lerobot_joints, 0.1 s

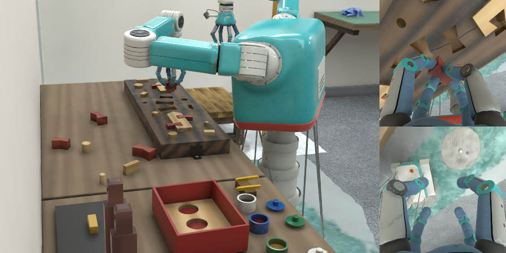R joints 105 107 -80 131 -66 92 8, 342 -382 181, -1 -1 -100, -79 -61 2, 60, tips 0 -36 123, 36 0 123, 0 37 123, -37 0 124. L joints 94 34 -65 107 -85 97 39, 411 46 112, -1 1 -100, 60 -80 -1, 5, tips 0 7 122, 21 0 122, 0 -11 122, -21 0 122. Torso joints 317. Base. Camera -214 1623 599, 31 -88 -36, -94 -34 3
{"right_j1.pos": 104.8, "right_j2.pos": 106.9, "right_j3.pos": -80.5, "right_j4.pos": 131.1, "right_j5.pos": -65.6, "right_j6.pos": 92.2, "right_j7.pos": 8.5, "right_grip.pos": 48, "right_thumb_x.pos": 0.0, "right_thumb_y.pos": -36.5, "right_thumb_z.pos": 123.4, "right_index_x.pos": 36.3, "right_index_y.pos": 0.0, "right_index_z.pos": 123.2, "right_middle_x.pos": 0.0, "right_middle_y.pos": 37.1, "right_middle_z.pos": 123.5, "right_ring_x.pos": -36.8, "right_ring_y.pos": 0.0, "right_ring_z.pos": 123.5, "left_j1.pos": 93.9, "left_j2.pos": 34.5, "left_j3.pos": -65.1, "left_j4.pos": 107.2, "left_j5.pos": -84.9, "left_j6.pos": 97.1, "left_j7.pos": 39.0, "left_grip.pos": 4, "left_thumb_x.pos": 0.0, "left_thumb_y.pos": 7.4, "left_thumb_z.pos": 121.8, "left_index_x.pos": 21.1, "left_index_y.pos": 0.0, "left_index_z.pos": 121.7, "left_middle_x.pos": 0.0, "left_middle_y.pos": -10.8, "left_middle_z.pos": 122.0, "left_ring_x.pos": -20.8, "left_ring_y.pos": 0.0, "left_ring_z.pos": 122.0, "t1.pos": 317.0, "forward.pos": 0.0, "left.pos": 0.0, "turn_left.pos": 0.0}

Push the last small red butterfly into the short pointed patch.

{"right_j1.pos": 104.8, "right_j2.pos": 106.9, "right_j3.pos": -80.5, "right_j4.pos": 131.0, "right_j5.pos": -65.6, "right_j6.pos": 92.2, "right_j7.pos": 8.4, "right_grip.pos": 47, "right_thumb_x.pos": 0.0, "right_thumb_y.pos": -36.5, "right_thumb_z.pos": 123.4, "right_index_x.pos": 36.8, "right_index_y.pos": 0.0, "right_index_z.pos": 123.8, "right_middle_x.pos": 0.0, "right_middle_y.pos": 37.1, "right_middle_z.pos": 123.4, "right_ring_x.pos": -36.9, "right_ring_y.pos": 0.0, "right_ring_z.pos": 123.5, "left_j1.pos": 96.7, "left_j2.pos": 26.3, "left_j3.pos": -66.3, "left_j4.pos": 95.6, "left_j5.pos": -86.5, "left_j6.pos": 96.6, "left_j7.pos": 35.1, "left_grip.pos": 0, "left_thumb_x.pos": 0.0, "left_thumb_y.pos": -20.6, "left_thumb_z.pos": 97.9, "left_index_x.pos": -18.9, "left_index_y.pos": 2.0, "left_index_z.pos": 89.7, "left_middle_x.pos": 0.0, "left_middle_y.pos": 28.1, "left_middle_z.pos": 83.1, "left_ring_x.pos": 21.2, "left_ring_y.pos": 1.0, "left_ring_z.pos": 86.0, "t1.pos": 317.0, "forward.pos": -0.1, "left.pos": 0.0, "turn_left.pos": 0.0}
